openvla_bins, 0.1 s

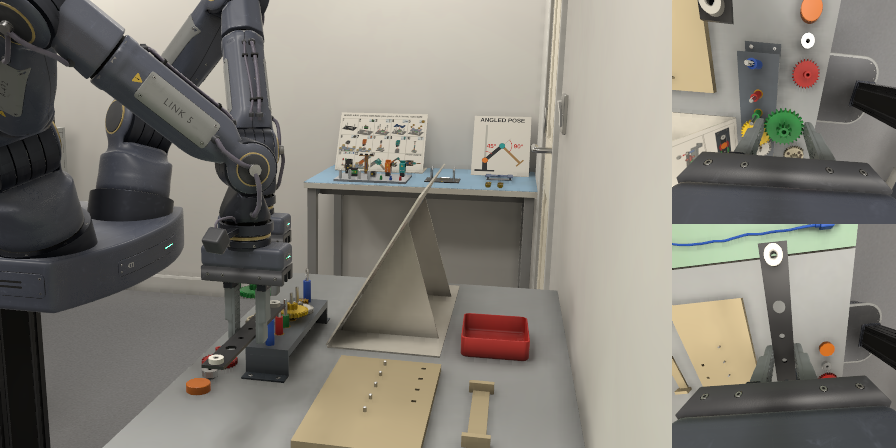R -117 144 1039, -1 98 21, -97 -6 23, 27. L -132 102 1281, 0 98 20, -97 -5 22, 56. Base. Camera 1257, 1 -98 -21

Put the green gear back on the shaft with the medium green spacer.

128 128 128 128 128 128 0 138 128 127 128 128 128 109 128 128 128
